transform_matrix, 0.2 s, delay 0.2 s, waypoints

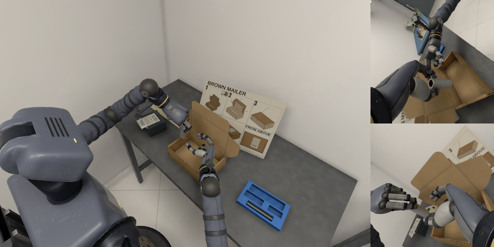R 509 -11 205, 7 100 -6, 100 -7 0, 52, tips 15 13 125, 24 80 125, 6 80 125, -10 40 66, -21 39 60. L 510 60 243, 42 -1 -91, 0 100 -1, 24, tips 16 -28 124, 24 -67 125, 6 -66 125, -10 -43 56, -22 -42 51. Base. Camera 99 -370 865, 49 50 -71, 70 -71 -1
right matrix: 0.004 0.997 0.072 0.509 0.063 -0.072 0.995 -0.011 0.998 0.001 -0.063 0.205; gripper: 0.052; thumb: 0.015 0.013 0.125; index: 0.024 0.080 0.125; middle: 0.006 0.080 0.125; ring: -0.010 0.040 0.066; little: -0.021 0.039 0.060
left matrix: -0.908 -0.002 0.419 0.510 -0.005 1.000 -0.006 0.060 -0.419 -0.007 -0.908 0.243; gripper: 0.024; thumb: 0.016 -0.028 0.124; index: 0.024 -0.067 0.125; middle: 0.006 -0.066 0.125; ring: -0.010 -0.043 0.056; little: -0.022 -0.042 0.051
base: 0.000 0.000 0.000

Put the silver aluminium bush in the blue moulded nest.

right matrix: 0.002 0.997 0.078 0.508 0.000 -0.078 0.997 0.003 1.000 -0.002 0.000 0.210; ring: -0.010 0.041 0.065
left matrix: -0.907 -0.003 0.421 0.510 -0.003 1.000 0.000 0.060 -0.421 -0.001 -0.907 0.244; gripper: 0.009; thumb: 0.016 -0.037 0.122; index: 0.023 -0.062 0.124; middle: 0.006 -0.063 0.124; ring: -0.010 -0.044 0.056; little: -0.021 -0.041 0.052
base: 0.000 0.000 -0.001
